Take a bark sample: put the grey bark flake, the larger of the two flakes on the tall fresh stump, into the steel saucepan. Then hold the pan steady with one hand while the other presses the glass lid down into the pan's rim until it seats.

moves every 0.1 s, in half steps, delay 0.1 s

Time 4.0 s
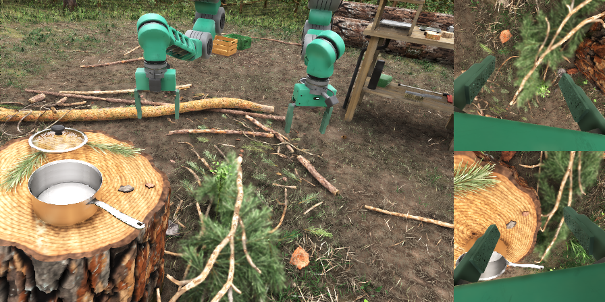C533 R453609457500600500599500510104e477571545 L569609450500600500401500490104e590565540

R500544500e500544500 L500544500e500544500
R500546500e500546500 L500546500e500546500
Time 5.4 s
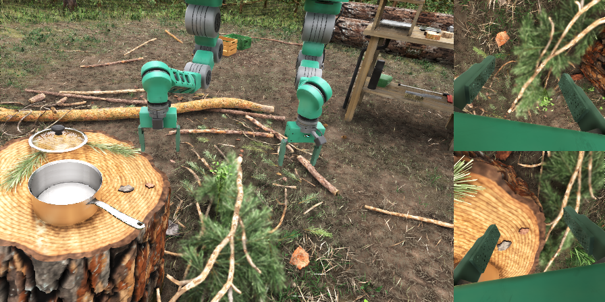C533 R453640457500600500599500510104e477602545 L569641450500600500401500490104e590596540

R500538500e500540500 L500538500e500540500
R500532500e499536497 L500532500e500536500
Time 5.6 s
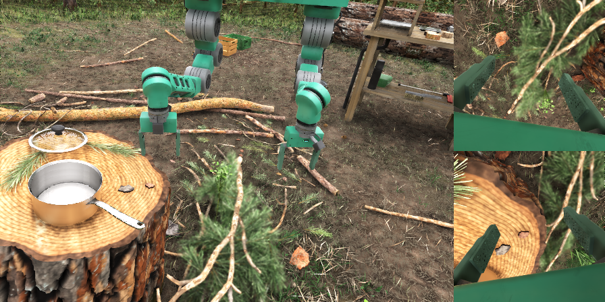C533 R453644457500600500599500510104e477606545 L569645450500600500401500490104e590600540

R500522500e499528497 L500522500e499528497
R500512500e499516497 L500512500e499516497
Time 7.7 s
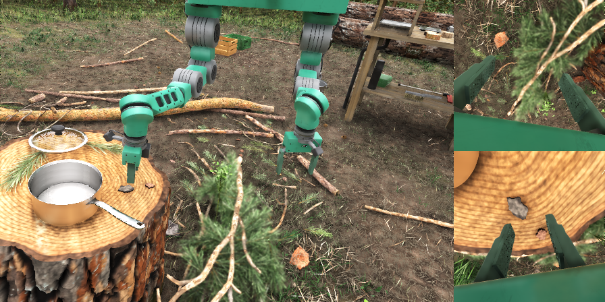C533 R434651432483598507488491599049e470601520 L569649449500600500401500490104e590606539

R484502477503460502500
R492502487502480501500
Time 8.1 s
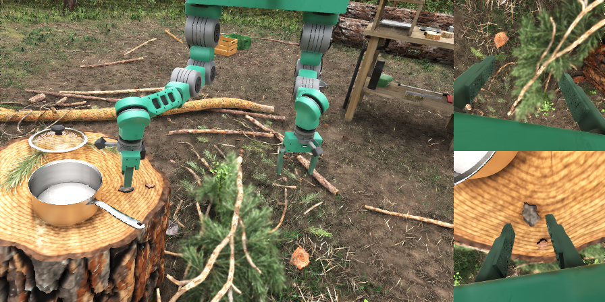C533 R431652428480598505465489593049e468599516 L569649449500600500401500490104e590606539

R500500500499500502500
hold
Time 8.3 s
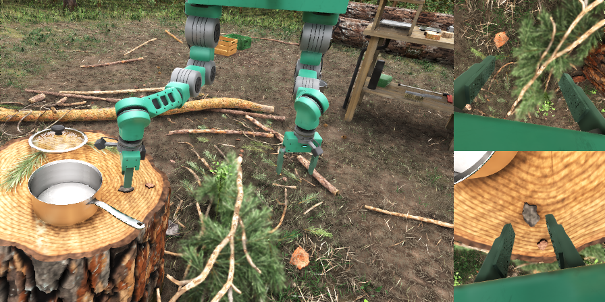C533 R431652428480598505465489593049e468599516 L569649449500600500401500490104e590606539

hold
R498518503
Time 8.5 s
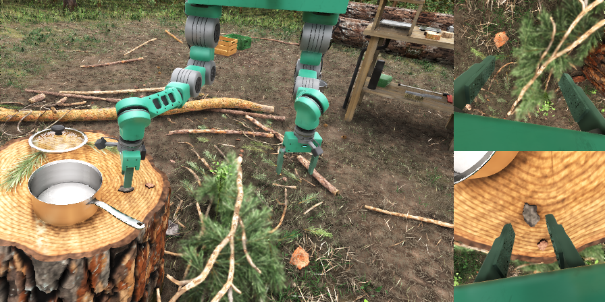C533 R431652428480598504465489593049e469599516 L569649449500600500401500490104e590606539

R497536505
R494548508
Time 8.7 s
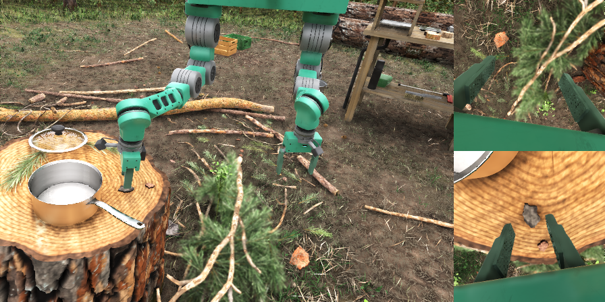C533 R430654428480598504465489593049e469600517 L569649449500600500401500490104e590606539

R494544506
R493540503
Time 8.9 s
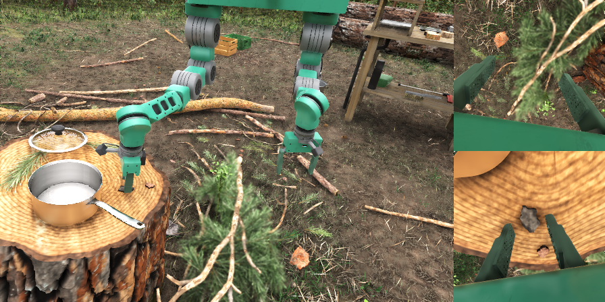C533 R430659429480598504465489593049e469602517 L569649450500600500401500490104e590606539

R494532501
R497520501
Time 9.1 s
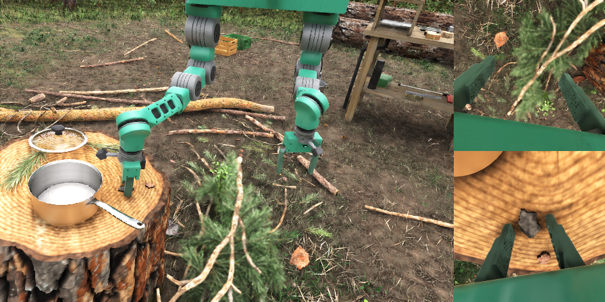C533 R429663430480598504465489593049e468604518 L569649450500600500401500490104e590606539

hold
hold
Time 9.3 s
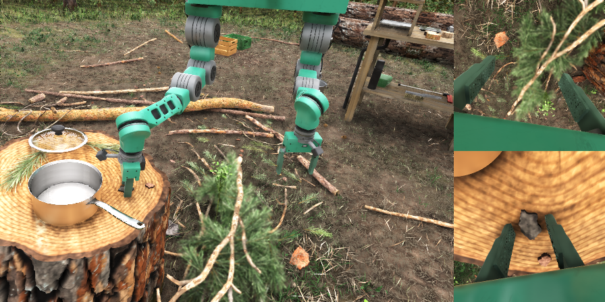C533 R429663429480598504465489593048e468604518 L569649450500600500401500490104e590606539

hold
R499512502500500500490
R499512502500500500490
R498512503502500501476
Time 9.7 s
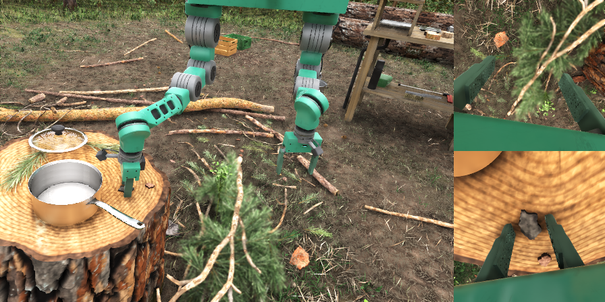C533 R429663429480598503464490593049e468604518 L569649450500600500401500490104e590606539

hold
hold
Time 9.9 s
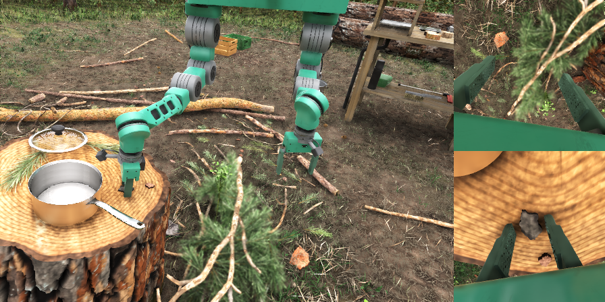C533 R429663429480598504464489593042e468604518 L569649449500600500401500490104e590606539

hold
hold
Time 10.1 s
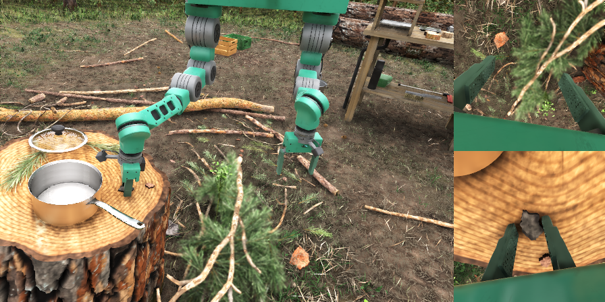C533 R429663429480598504464489593038e468604518 L569649449500600500401500490104e590606539

hold
hold
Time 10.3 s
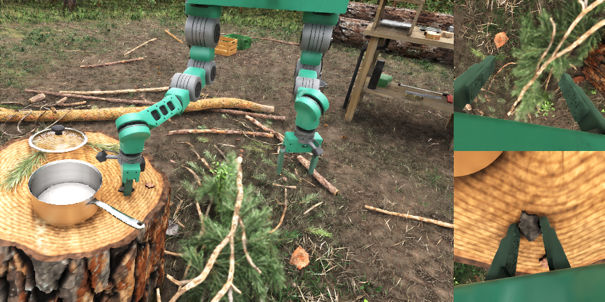C533 R429664429480598504465489593030e468605518 L569649449500600500401500490104e590606539

hold
R502492504500500500495
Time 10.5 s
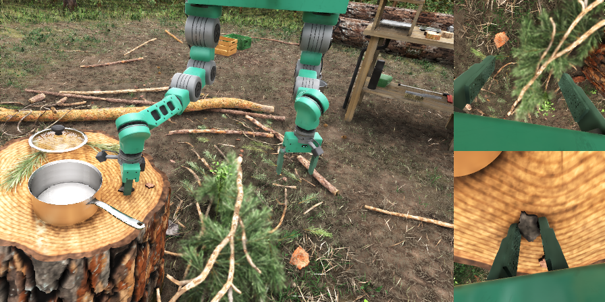C533 R429664429480598504464489593029e468605518 L569649449500600500401500490104e590606539

R506470502
R511436498
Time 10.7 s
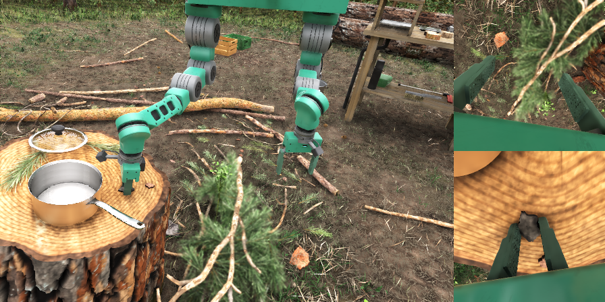C533 R429664430480598504465489593029e468605518 L569649449500600500401500490104e590606539

R517408492
R513394487503494499500
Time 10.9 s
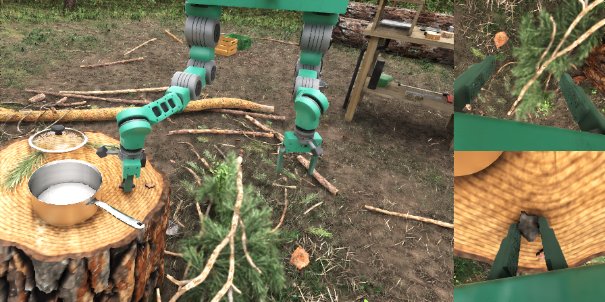C533 R430658430480598504465489593029e469603518 L569649450500600500401500490104e590606539

R499392480506486499500
R478408471506478499500
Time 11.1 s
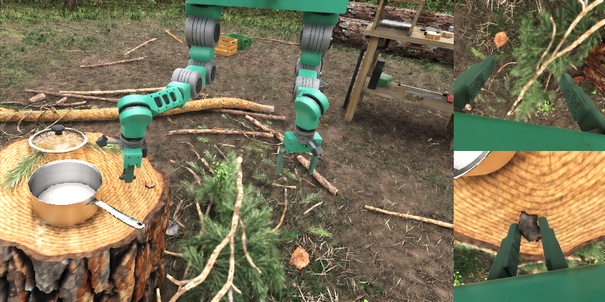C533 R432648429480598503463489592029e469599517 L569649449500600500401500490104e590606539

R458434462506468499500e476458453
R444462458508462498500e471468450
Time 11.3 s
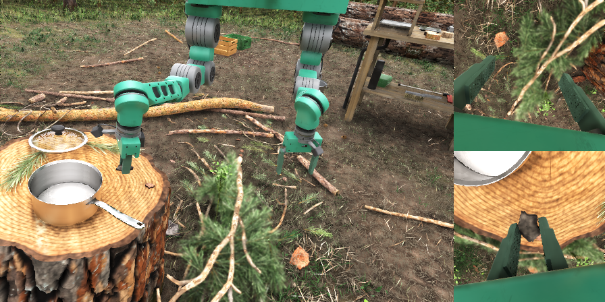C533 R430638426480598504457487589029e468593513 L569649450500600500401500490104e590606539

R439480458508460498500e466478449 Le501496503
R435486457506460499500e464476452
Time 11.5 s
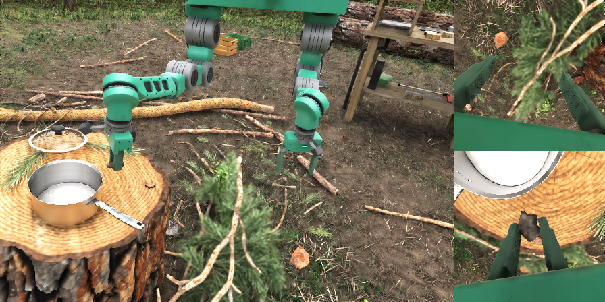C533 R425634422480598505445485582029e465590508 L569649449500600500401500490104e590607539

R435492457506460499500e464478452 Le500494500
R435494457506462499500e463476454 Le500496500
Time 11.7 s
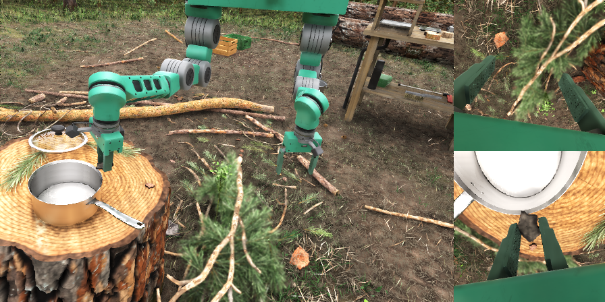C533 R419632417480598505434484574029e461587503 L569649449500600500401500490104e590606539

R439492458506462499500e463474454 Le500494500
R445492464506466499500
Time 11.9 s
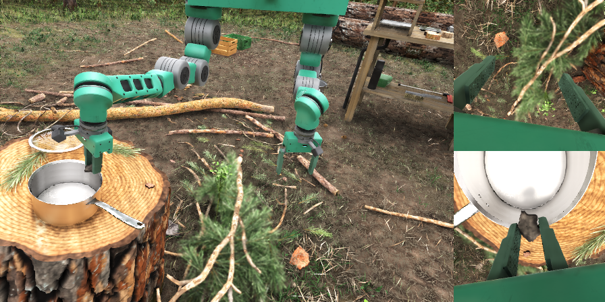C533 R412632413481598505425482564029e457584498 L569649450500600500401500490104e590606539

R458496472504474501500
R473498482502484501500
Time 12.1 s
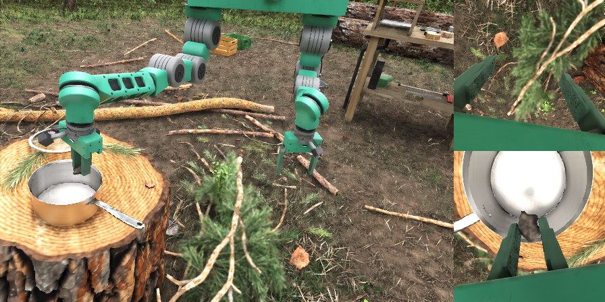C533 R406631409481598505418481554029e454580494 L569649449500600500401500490104e590605539

R488502492500492500500
hold
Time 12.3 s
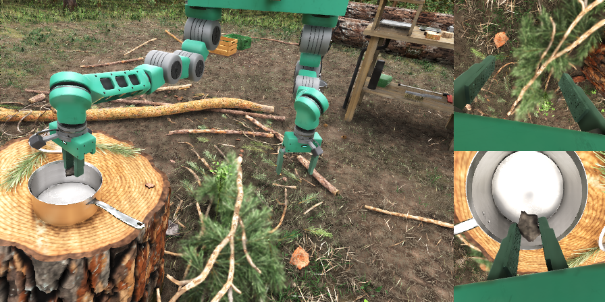C533 R403630407480598504414481548029e452578492 L569649449500600500401500490104e590605539

hold
hold
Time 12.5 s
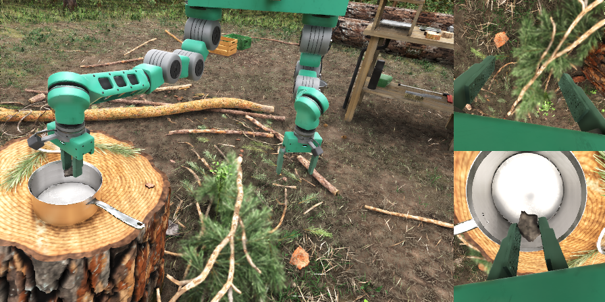C533 R403630407480598504414481547029e452577491 L569649449500600500401500490104e590605539

R498518503
R494540506
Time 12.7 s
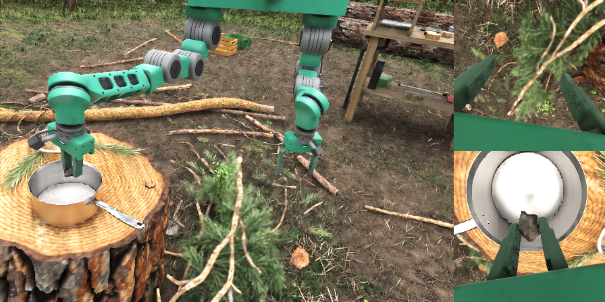C533 R403631407480598504414481547029e452578492 L569649450500600500401500490104e590605539

R490566508
R487578508
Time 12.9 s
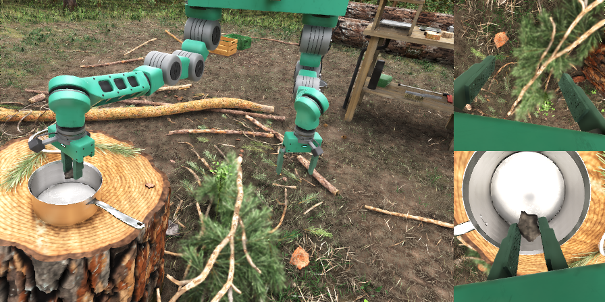C533 R402634408481598504414481547029e452580492 L569649449500600500401500490104e590605539

R484584506
R483580503
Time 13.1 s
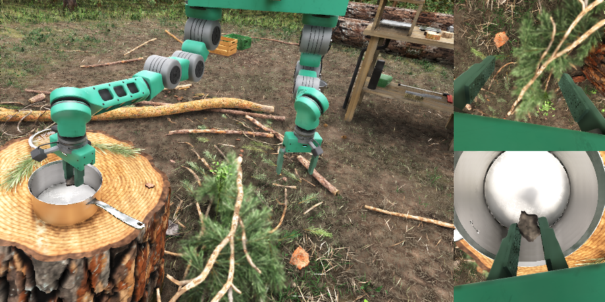C533 R401642409481598504414481547029e451583492 L569649450500600500401500490104e590605539

R486566500
R490548501
